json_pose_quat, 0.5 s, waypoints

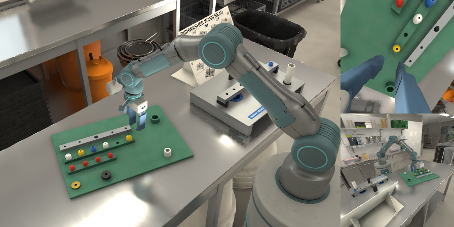R 581 393 93, 9 2 -100, 94 33 9, 33. Base. Camera -457 710 1041, 70 -32 -64, -42 -91 1
{"arm": {"position": [0.581, 0.393, 0.093], "rotation": [0.032, 0.576, 0.816, 0.035], "gripper": 0.033}, "base": [0.000, 0.000, 0.000]}

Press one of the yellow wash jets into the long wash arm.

{"arm": {"position": [0.576, 0.423, 0.077], "rotation": [0.030, 0.576, 0.816, 0.039]}}
